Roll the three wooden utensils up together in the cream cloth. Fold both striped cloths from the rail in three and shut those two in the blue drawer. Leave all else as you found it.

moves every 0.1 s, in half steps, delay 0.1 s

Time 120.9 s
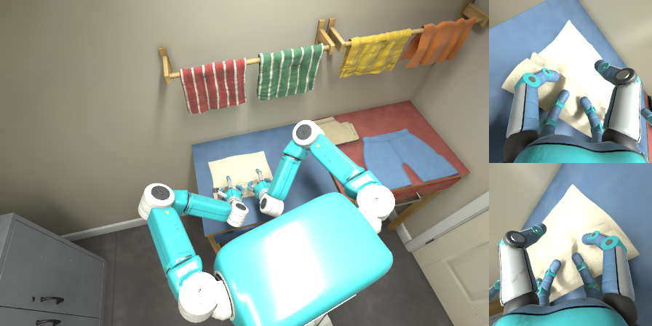C556 R506754392478556580508583444051t500447623i531500623m500512623r468500623e551683400 L475753386481556581490417555051t500553623i531500623m500488623r468500623e425684338

R501502498 Le505494504
L502498501
hold
hold
R501500498 L501500498
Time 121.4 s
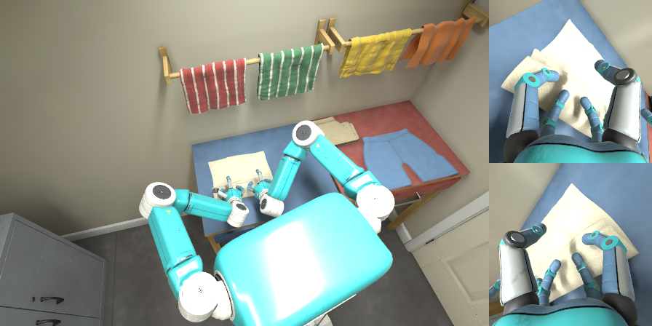C556 R506754392478556580508583444051t500447623i531500623m500512623r468500623e551684400 L475754386481556581490417555051t500553623i531500623m500488623r468500623e425683338

R501504498 L501502498e506500502
L501502498e507498503
Le506498502
hold
hold
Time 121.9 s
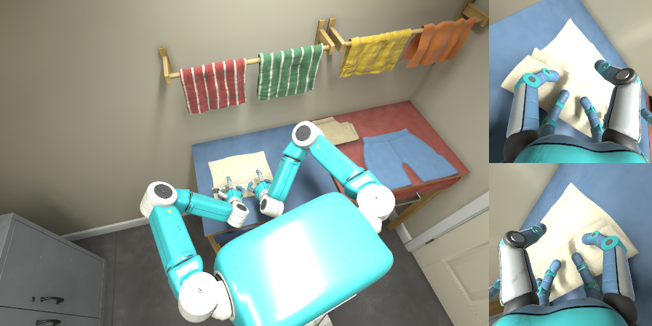C556 R506755392478556580508583444051t500447623i531500623m500512623r468500623e551685400 L475754386481556581490417555051t500553623i531500623m500488623r468500623e426683339

R500498500 L501500498
R501502498 L501502498e507500503
Le503494503
hold
hold
R500496500
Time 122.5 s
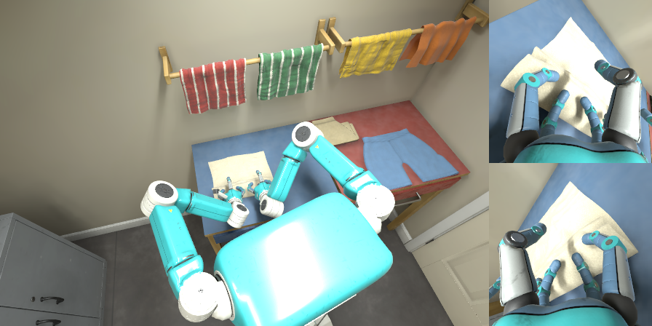C556 R506756392478556580508583444051t500447623i531500623m500512623r468500623e551685400 L475755386481556580490417555051t500553623i531500623m500488623r468500623e427683339

L501498498
hold
R501500498 L501502498
R501502498 L501502498e507500503
R501502498 Le507498503
L500498500
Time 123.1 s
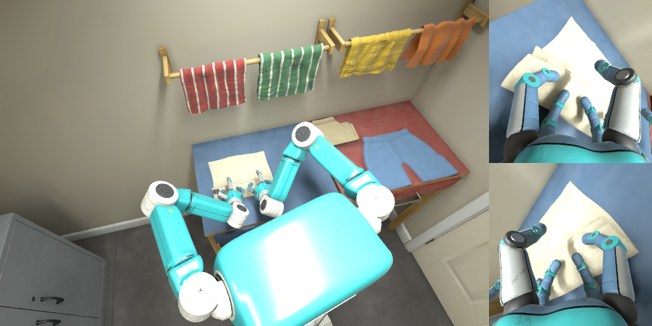C556 R506757392478556580508583444051t500447623i531500623m500512623r468500623e551686400 L475756386481556581490417555050t500553623i531500623m500489623r468500623e427683339

hold
hold
R501500498 L501502498e507500503
R500502500 L501504498e509500504
R500502500 Le506502502
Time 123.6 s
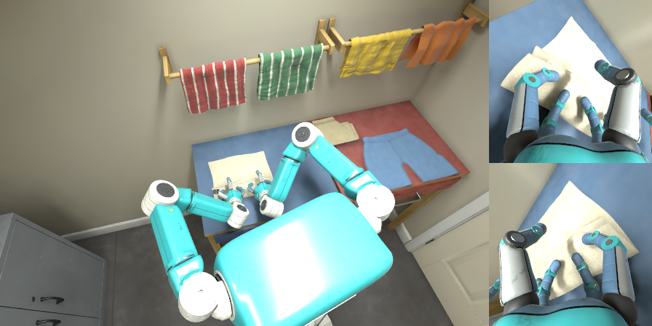C556 R506757392478556580508583444050t500447623i531500623m500511623r468500623e551686400 L475756386481556581490417555050t500553623i531500623m500490622r468500623e428682340

hold
hold
hold
R501498503 L499500502
R500498504 L498500506
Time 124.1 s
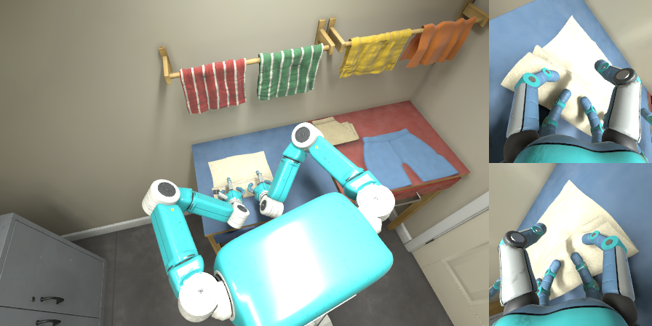C556 R506757392478556580508583444049t500447623i531500623m500510622r468500623e551686399 L475756386481556580490417555047t500553623i531500623m500492621r468500623e429682340

R498498510 L498500510
R497500512 L497500512
R498500516 L497500514m500493503
R498500516 L496500516m500490504
R498500516 L497500518m500493503e506498502
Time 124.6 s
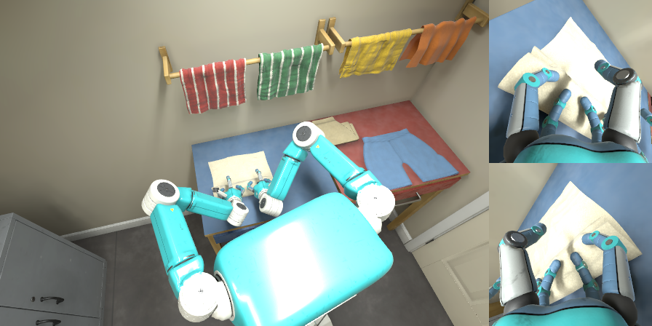C556 R506757395478556580508583444048t500447623i531500623m500508622r468500623e552685400 L474756388481556580490417555047t500553623i531500623m500492621r468500623e428682340

R498500516m500507503 L498500516m500494503e507498503
R497500518m500510504 L497500518m500491504e504502502
R497502518m500509504 L497500518501500498500m500490504e500502500
R497502518m500510504 L495500517m500490504e502500501
R497502518 L495502517
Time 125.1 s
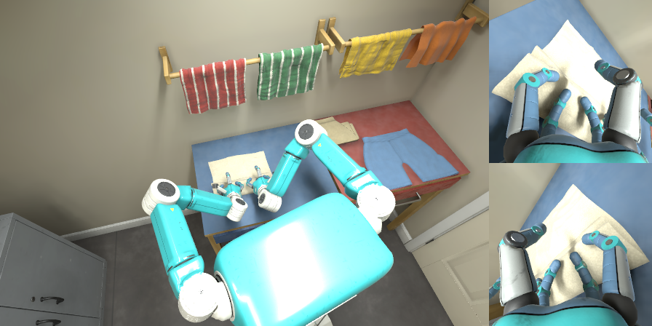C556 R505757399478556580508583444047t500447623i531500623m500507622r468500623e554684401 L473756393481556581489417555047t500553623i531500623m500492622r468500623e429681340

R498504516 L495502517m500490504
R498504514m500510504 L497502514
R499504513 L497502512m500490504
R500506511 L499502508
hold
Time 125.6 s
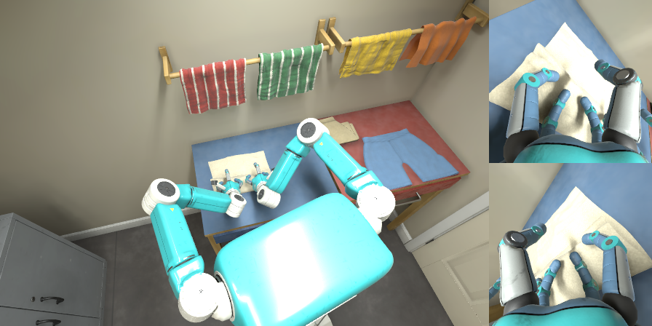C556 R504757403478556580508583444046t500447623i531500623m500507622r468500623e556683402 L473756397481556581489417555049t500553623i531500623m500490623r468500623e429680340

hold
Rm500510504 L499502502
hold
R501504503
R500504504 L500502506
R501504509 L499502508
